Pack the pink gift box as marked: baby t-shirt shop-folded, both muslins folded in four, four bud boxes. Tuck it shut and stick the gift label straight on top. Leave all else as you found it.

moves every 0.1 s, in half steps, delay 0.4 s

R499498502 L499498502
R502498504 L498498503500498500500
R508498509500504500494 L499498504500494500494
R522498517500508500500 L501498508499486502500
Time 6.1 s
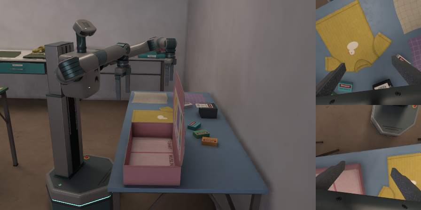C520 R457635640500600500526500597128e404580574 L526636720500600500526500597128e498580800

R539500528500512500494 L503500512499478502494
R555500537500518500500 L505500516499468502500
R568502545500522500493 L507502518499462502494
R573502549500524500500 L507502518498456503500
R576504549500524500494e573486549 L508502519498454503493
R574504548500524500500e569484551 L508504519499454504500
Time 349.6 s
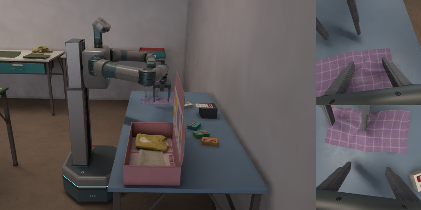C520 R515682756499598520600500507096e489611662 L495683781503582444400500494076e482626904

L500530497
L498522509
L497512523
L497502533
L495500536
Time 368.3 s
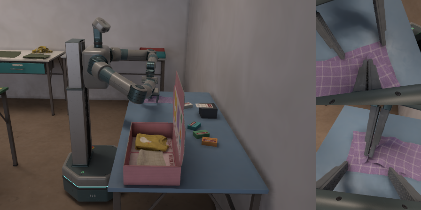C520 R491691778496574567600500506111e476634650 L490689788496594466401500512002e489619895

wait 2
L498494499
L498490499497498500500e498492506
L498484499496496499500
L500480497493496499500
L499478494493496499500
R499504502 L501476493492494501500
L500478490489492501500
L501484486489492501500
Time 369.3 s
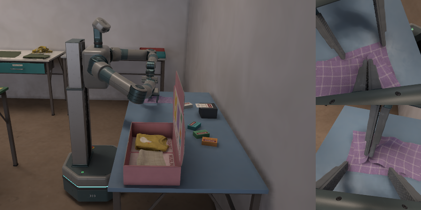C520 R491691778496574567600500506111e476634649 L490688787496594465401500511002e489618896

R497502500 L499490482490494500500
L502496478493496499500
L502502478
L500508480
L499512484
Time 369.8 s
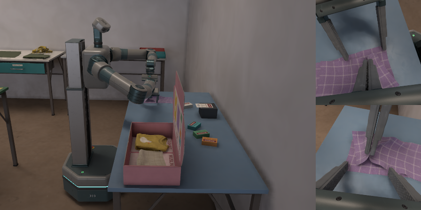C520 R491691778496574567600500506111e476634650 L490684786497591459400500506002e487618898

L499516489
L499518492
L499518494
L500516497
L498512499
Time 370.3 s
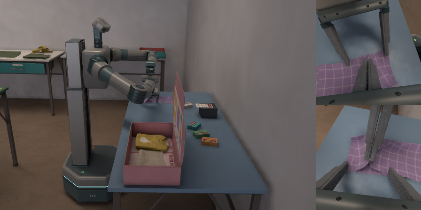C520 R491691778496574567600500506111e476634649 L490685781498590456400500505002e488620896

L498508499
hold
hold
hold
hold
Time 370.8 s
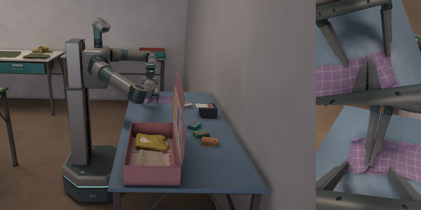C520 R491691778496574567600500506111e476634649 L491688780498590456400500505002e489623895

hold
L498500503
hold
hold
hold
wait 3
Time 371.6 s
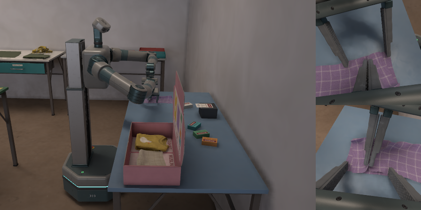C520 R491691778496574567600500506111e476634649 L491689780498590456400500505002e489624895

L499498502500498500500
L499500502500496500500
L497502500500494500500
L498504499500490500500
L498506499500488500500
L500506500500486500500
hold
R499504502 L497504500500492500500
L497502500e501496498
